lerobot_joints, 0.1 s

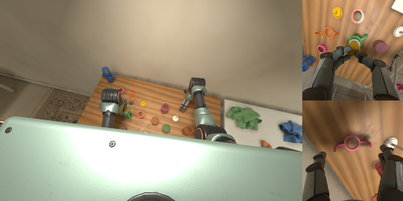R joints 19 -3 62 -3 -81 -154, 510 -208 78, 0 0 -100, -91 42 0, 126, tips 0 -76 145, 12 74 147, -12 74 147. L joints -16 -7 118 -7 -93 3, 363 216 174, 15 1 -99, -98 -11 -15, 5, tips 0 11 145, 12 -10 147, -12 -11 146. Torso joints 930. Base. Camera 113 7 874, 42 5 -91, 12 -99 0
{"right_j1.pos": 18.8, "right_j2.pos": -3.4, "right_j3.pos": 62.3, "right_j4.pos": -3.2, "right_j5.pos": -81.1, "right_j6.pos": -153.7, "right_grip.pos": 100, "right_thumb_x.pos": 0.0, "right_thumb_y.pos": -75.7, "right_thumb_z.pos": 145.3, "right_index_x.pos": 11.5, "right_index_y.pos": 73.8, "right_index_z.pos": 146.6, "right_middle_x.pos": -11.5, "right_middle_y.pos": 73.8, "right_middle_z.pos": 146.8, "left_j1.pos": -15.9, "left_j2.pos": -7.1, "left_j3.pos": 118.1, "left_j4.pos": -7.3, "left_j5.pos": -93.4, "left_j6.pos": 3.0, "left_grip.pos": 4, "left_thumb_x.pos": 0.0, "left_thumb_y.pos": 11.3, "left_thumb_z.pos": 145.2, "left_index_x.pos": 11.5, "left_index_y.pos": -10.3, "left_index_z.pos": 146.7, "left_middle_x.pos": -11.5, "left_middle_y.pos": -10.8, "left_middle_z.pos": 146.4, "t1.pos": 930.5, "forward.pos": 0.0, "left.pos": 0.0, "turn_left.pos": 0.0}

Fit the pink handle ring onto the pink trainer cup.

{"right_j1.pos": 18.8, "right_j2.pos": -3.4, "right_j3.pos": 62.3, "right_j4.pos": -3.2, "right_j5.pos": -81.1, "right_j6.pos": -153.7, "right_grip.pos": 100, "right_thumb_x.pos": 0.0, "right_thumb_y.pos": -75.5, "right_thumb_z.pos": 145.3, "right_index_x.pos": 11.5, "right_index_y.pos": 73.4, "right_index_z.pos": 146.5, "right_middle_x.pos": -11.5, "right_middle_y.pos": 73.8, "right_middle_z.pos": 146.9, "left_j1.pos": -16.5, "left_j2.pos": -6.2, "left_j3.pos": 115.2, "left_j4.pos": -5.9, "left_j5.pos": -89.4, "left_j6.pos": 3.9, "left_grip.pos": 0, "left_thumb_x.pos": 0.0, "left_thumb_y.pos": 3.9, "left_thumb_z.pos": 142.3, "left_index_x.pos": 11.5, "left_index_y.pos": -5.4, "left_index_z.pos": 144.8, "left_middle_x.pos": -11.5, "left_middle_y.pos": -5.0, "left_middle_z.pos": 144.4, "t1.pos": 930.5, "forward.pos": 0.0, "left.pos": 0.1, "turn_left.pos": 0.0}
